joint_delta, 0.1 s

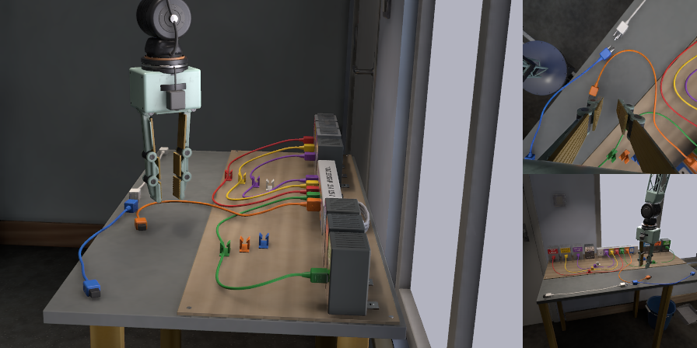R joints -30 45 125 -1 9 88, 568 306 885, 1 1 -100, 84 54 1, 36. Torso joints 222. Base. Camera 820 -1160 1330, -4 96 -27, 100 5 3

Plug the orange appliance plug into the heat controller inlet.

R485506539528461575499 B500500500
